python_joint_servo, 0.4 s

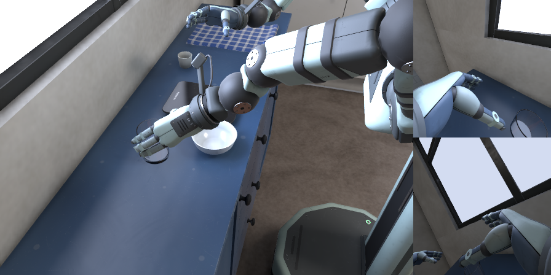R joints 122 34 22 108 -60 11 -3, 541 -39 1066, 1 100 -2, 96 0 29, 81, tips 13 -10 103, 18 89 104, 3 90 105, -11 90 102. L joints 163 36 8 123 30 19 49, 547 309 1004, 60 -43 -68, -51 -86 10, 81, tips 13 10 103, 18 -89 104, 3 -89 105, -11 -90 102. Torso joints 647. Camera 292 802 1482, 22 -71 -68, -96 -29 -1
right.servo_j([2.132, 0.595, 0.380, 1.876, -1.040, 0.191, -0.054])
right.gripper.move(0.081)
right.move_thumb(0.013, -0.010, 0.103)
right.move_index(0.018, 0.089, 0.104)
right.move_middle(0.003, 0.090, 0.105)
right.move_ring(-0.011, 0.090, 0.102)
left.servo_j([2.844, 0.631, 0.144, 2.149, 0.518, 0.335, 0.861])
left.gripper.move(0.081)
left.move_thumb(0.013, 0.010, 0.103)
left.move_index(0.018, -0.089, 0.104)
left.move_middle(0.003, -0.089, 0.105)
left.move_ring(-0.011, -0.090, 0.102)
torso.move(0.647)

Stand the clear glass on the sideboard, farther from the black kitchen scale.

right.servo_j([2.134, 0.596, 0.380, 1.878, -1.040, 0.191, -0.055])
left.servo_j([2.606, 0.795, 0.166, 2.224, 0.166, 0.694, 0.495])
